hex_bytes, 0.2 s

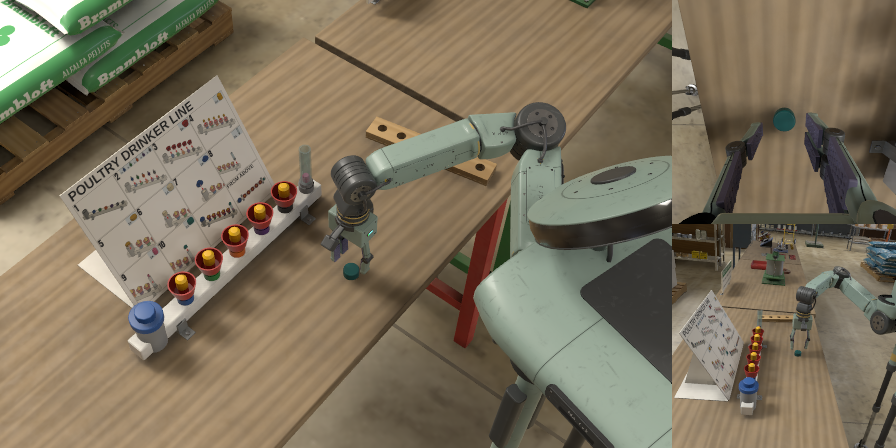R 34 1471 1041, 0 100 0, -77 0 63, 54. Base. Camera 1528, 0 79 61, 100 0 0

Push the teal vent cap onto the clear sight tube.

8087F88518008008008D7800800800
